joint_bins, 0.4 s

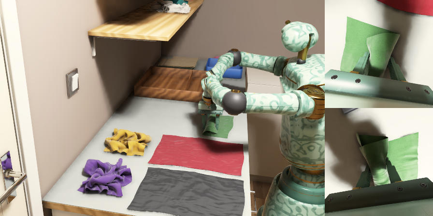R joints 109 22 -97 100 127 -102 22, 491 -56 17, -6 0 -100, -100 6 6, 38. L joints 109 24 -97 99 128 -102 14, 498 71 17, -7 0 -100, 100 -4 -7, 49. Torso joints 193. Base. Camera 466 1579 740, 16 -91 -39, -98 -19 3

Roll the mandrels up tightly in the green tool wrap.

128 130 128 137 119 132 134 139 128 130 128 136 120 131 133 142 128 128 128 128
